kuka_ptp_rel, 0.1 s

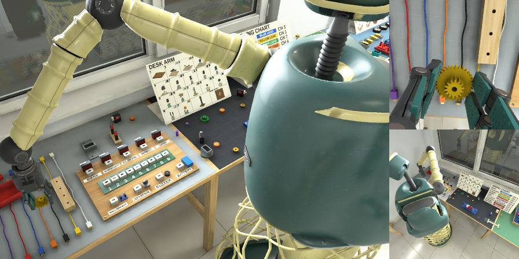R joints 115 12 27 83 -45 -44 -69, 852 -118 138, 1 0 -100, -96 -27 -1, 44. Torso joints 704. Base. Camera 416 580 1017, -9 -74 -66, -99 12 0

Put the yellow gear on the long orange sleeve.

PTP_REL {A1 1.85, A2 0.61, A3 -0.78, A4 3.80, A5 -0.81, A6 1.58, A7 1.38}
GRIP(38.4)
